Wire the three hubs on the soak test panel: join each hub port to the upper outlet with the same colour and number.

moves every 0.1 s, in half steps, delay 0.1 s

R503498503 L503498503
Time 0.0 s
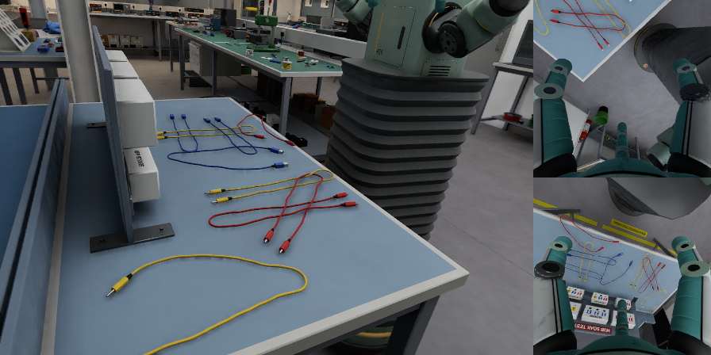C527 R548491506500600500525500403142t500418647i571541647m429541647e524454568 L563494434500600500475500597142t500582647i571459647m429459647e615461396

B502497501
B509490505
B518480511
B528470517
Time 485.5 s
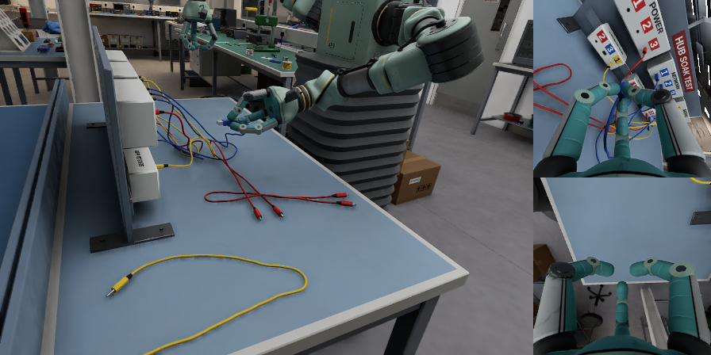C527 R446539553500600500401500514026t500479632i518510632m482511633e473469617 L487560428411527463474404491008t500509645i511494647m487493646e585512408

L432586445
L419578456
L419558465
L426538470t500490495
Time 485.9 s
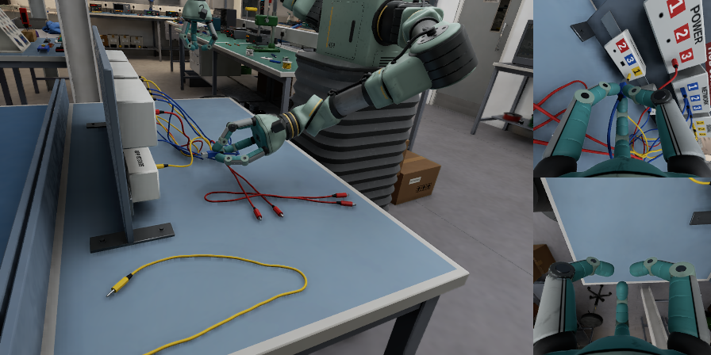C527 R446539552500600500401500514026t500479632i518510632m482511633e473469617 L478574416412528462473404491008t500509645i511494647m487493646e579516409

L440522477
L452512479t500489494i481511488m518510489
L467506486
L478502491e471502512
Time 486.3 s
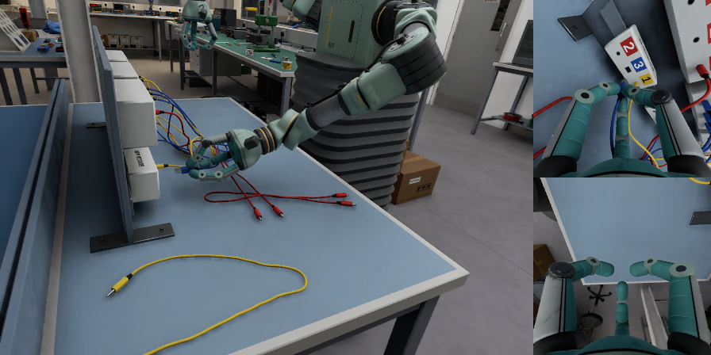C527 R446539552500600500401500514026t500479632i518510632m482511633e473469617 L466580411412528462473404491008t500509645i511494647m487493646e570519413

L488500497e482500507
Le487500505
hold
hold
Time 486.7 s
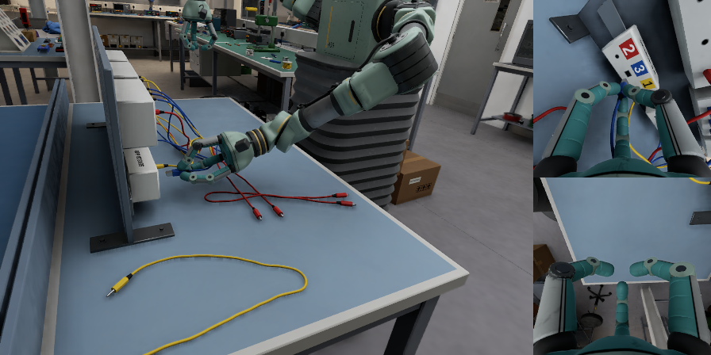C527 R446539552500600500401500514026t500479632i518510632m482511633e473469617 L463581409412528462473404491008t500509646i511495647m487493646e567520414

hold
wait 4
L494496499502500501500
L485496494
L480496491
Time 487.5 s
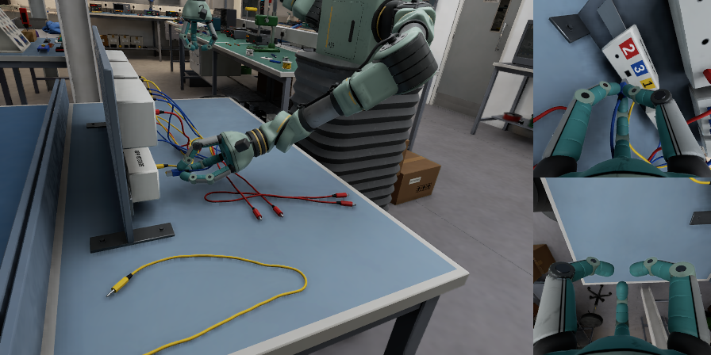C527 R446539552500600500401500514026t500479632i518510632m482511633e473469617 L463581409412529462473404491008t500509646i511495647m487493646e567520414

L479496489
L482496492
L483496493
L486496496499498502500
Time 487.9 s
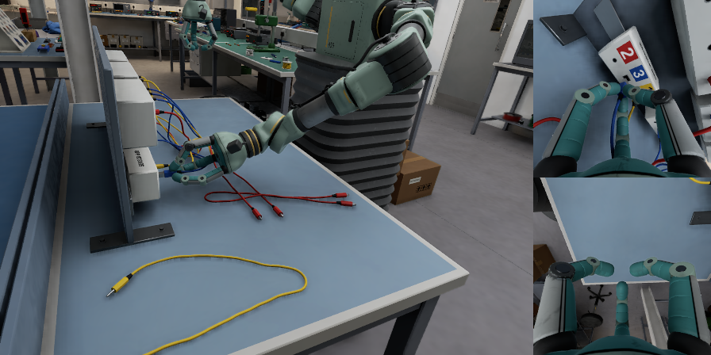C527 R446539552500600500401500514026t500479632i518510632m482511633e473469617 L459581407412529462473404490008t500509646i511495647m487493646e564520415

L490496498
L492498499498498504500
L492496499498498504500
hold
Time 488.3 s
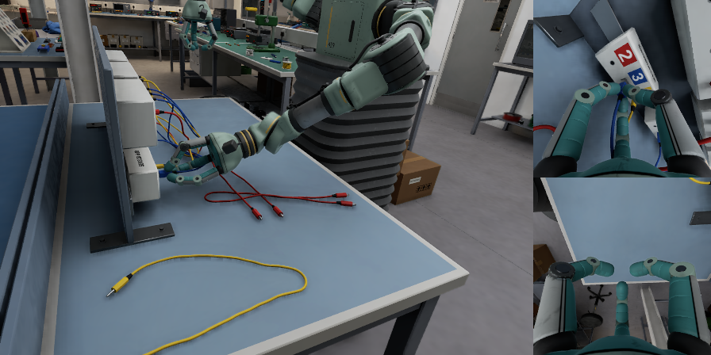C527 R446539552500600500401500514026t500479632i518510632m482511633e473469617 L457581407412528461474404490008t500509645i511495647m487493646e563521416

hold
hold
hold
L496496498
L491496496
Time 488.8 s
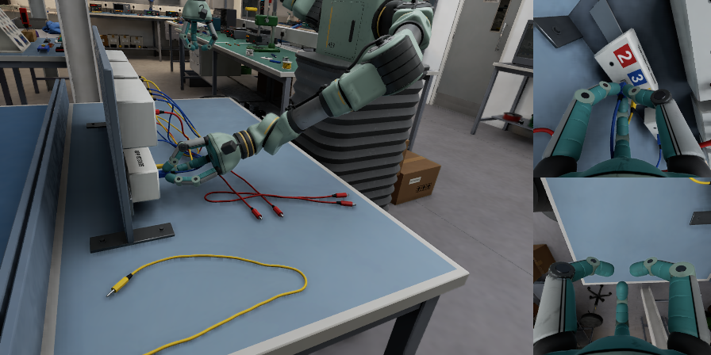C527 R446539552500600500401500514026t500479632i518510632m482511633e473469617 L456581406412527461475404490008t500509645i511495647m487493646e562521416

L485494496
L481494494
L481494494
L485494496
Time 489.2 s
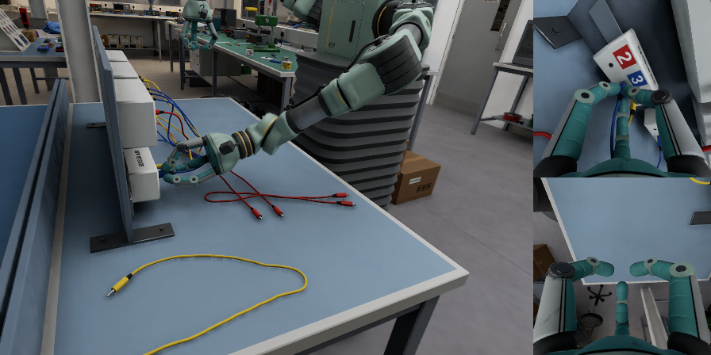C527 R446539553500600500401500514026t500479632i518510632m482511633e473469617 L455581406412527461475404490008t500509645i511495647m487493646e561521417

L486492496
hold
hold
L494494498e489498504
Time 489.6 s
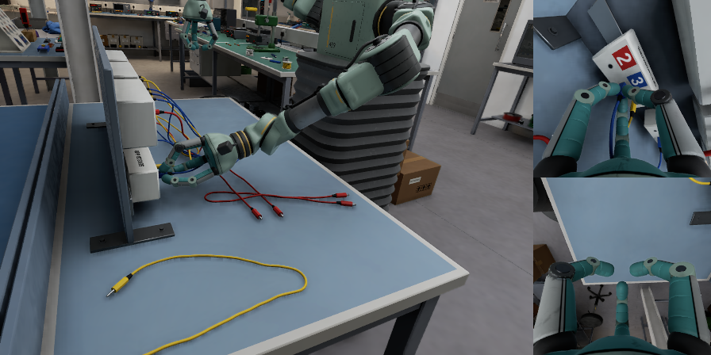C527 R447539552500600500401500514026t500479632i518510632m482511633e473469617 L455581405412527461475404490008t500508645i511494647m487493646e560521417

L500496500e495498502
L504498502e497500501
L507498503
hold
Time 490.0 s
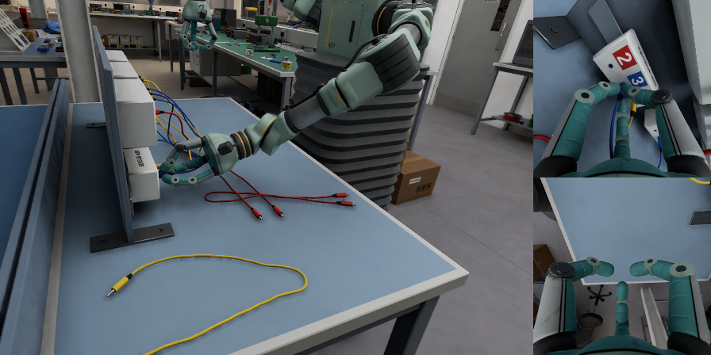C527 R446539552500600500401500514026t500479632i518510632m482511633e473469617 L455581406412527461475404490008t500509645i511495647m487493646e560521417

hold
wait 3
Li481510488
Lt500494496i487506492m513506493
Lt500504499i498500497m503501498
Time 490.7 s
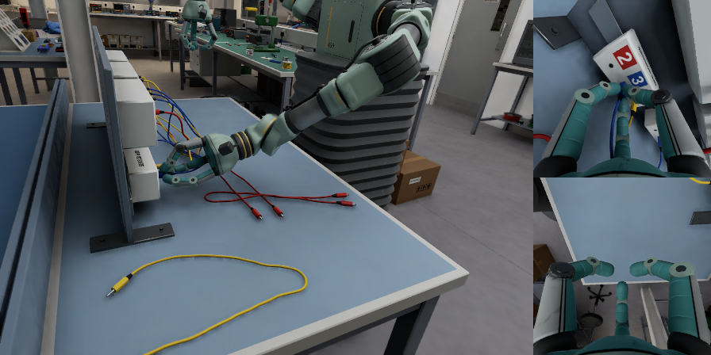C527 R446539552500600500401500514026t500479632i518510632m482511633e473469617 L455581406412526461475404491008t500509645i511495647m487494646e561521416

Lt500510501i506495500m496496500
Lt500511501i507494500m495496500
Li507494501m495495501
Lt500503501i504497501
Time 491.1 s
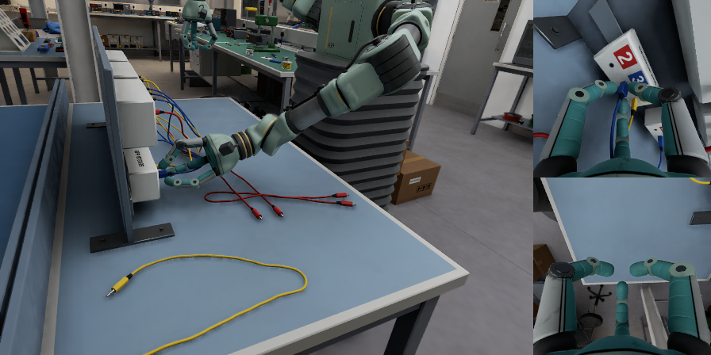C527 R446539552500600500401500514026t500479632i518510632m482511633e473469617 L455581406412526461475404490022t500520646i516491646m483491646e561521416

Li501500500
hold
L505496504
L510496507
L519496511
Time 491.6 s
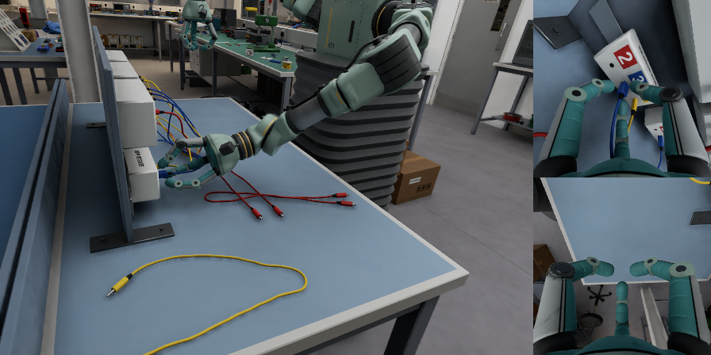C527 R446539552500600500401500514026t500479632i518510632m482511633e473469617 L456581406412527461475404490027t500521647i519490647m481489647e561521416

L529494514
L547486522
L564470530499502502500m500501500
L576442537499504506500m501501500
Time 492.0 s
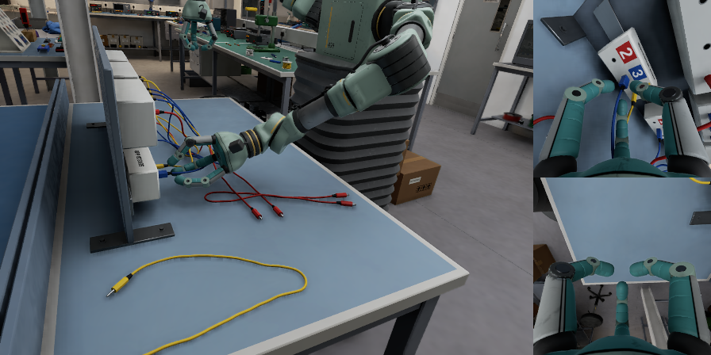C527 R446539552500600500401500514026t500479632i518510632m482511633e473469617 L461580409412527461475404491027t500521647i519490647m481488647e565521415

L578414542498508510500e571466472
L567398557497508512500e560458476
L551396574497510512500
L535404591497510512500
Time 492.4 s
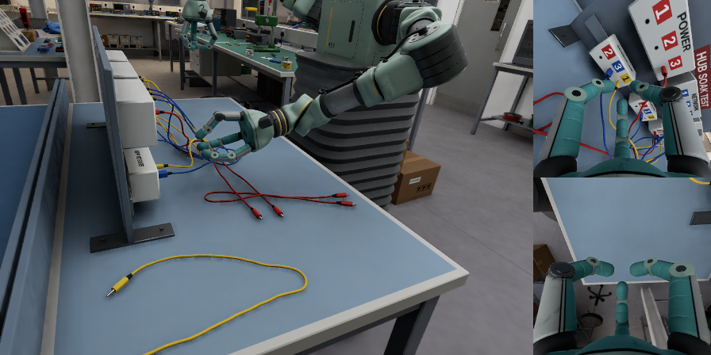C527 R446539552500600500401500514026t500479632i518510632m482511633e473469617 L474566417409521464480402493027t500521647i519490647m482489647e577515410

L525408600497510512500
L519412602497508512500
L517418597497508512500
L515436576498506510500
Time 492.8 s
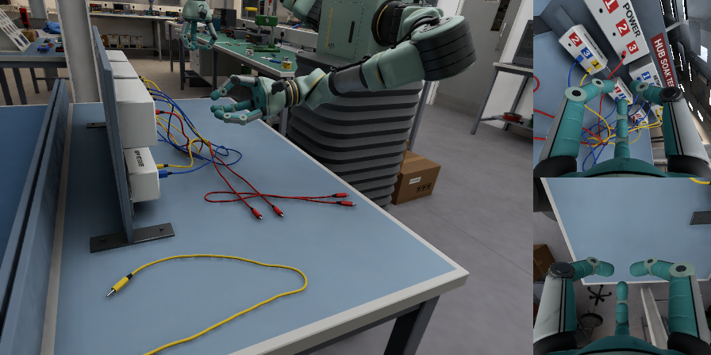C527 R446539552500600500401500514026t500479632i518510632m482511633e473469617 L478550434406515468486401495026t500521647i519490647m482489647e580512409

L512456553e475492507
L508476527498502504500e485496504
L503488512e490496502
hold
